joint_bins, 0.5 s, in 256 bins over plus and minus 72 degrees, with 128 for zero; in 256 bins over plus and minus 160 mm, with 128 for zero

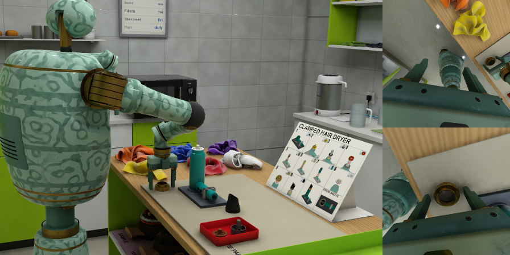R joints 77 13 -108 85 -129 80 -16, 421 -36 29, 0 -1 -100, 94 -34 0, 80. L joints 106 63 -97 123 134 -111 111, 376 270 287, -1 0 -100, 26 -96 0, 86. Torso joints 424. Base. Camera -750 -1437 647, 67 71 -21, 73 -68 3

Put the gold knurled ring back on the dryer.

128 128 128 128 128 128 128 98 128 128 128 128 128 128 128 198 128 128 128 128
